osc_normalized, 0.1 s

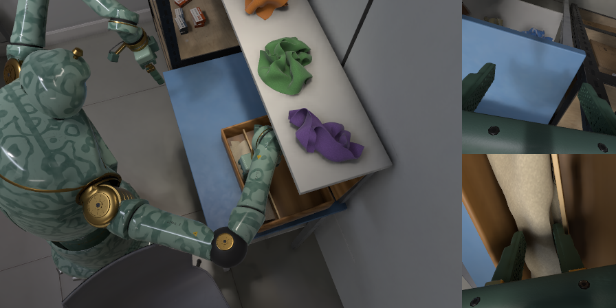R 530 -338 46, -16 5 -99, 94 -28 -17, 33. L 480 109 136, 19 -17 -97, 31 94 -10, 100. Base. Camera 237 -623 1144, 23 32 -92, 80 -59 0

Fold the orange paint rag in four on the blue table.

[0.002, 0.000, 0.036, -0.009, -0.030, 0.000, 0.39, 0.000, 0.000, 0.000, 0.000, 0.000, 0.000, -0.82, 0.000, 0.000, 0.000]
